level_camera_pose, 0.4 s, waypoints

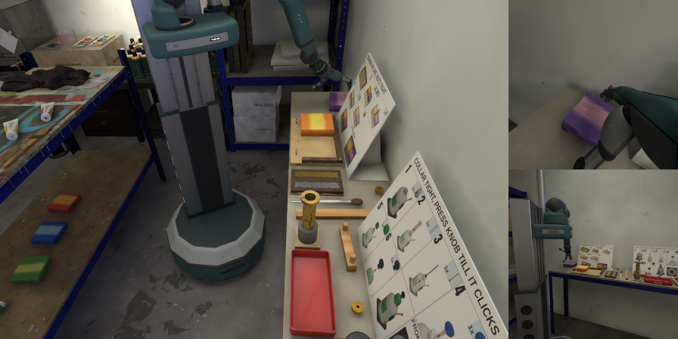R 316 659 1355, 3 95 32, 100 0 -9, 96, tips 15 -35 107, 21 128 108, 4 129 109. Base. Camera 735, -4 64 77, 100 6 0
R579665589503595532600500491096t500500500i500500500m500500500 B500500500

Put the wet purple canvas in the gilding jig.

R595666584506594535598500482096
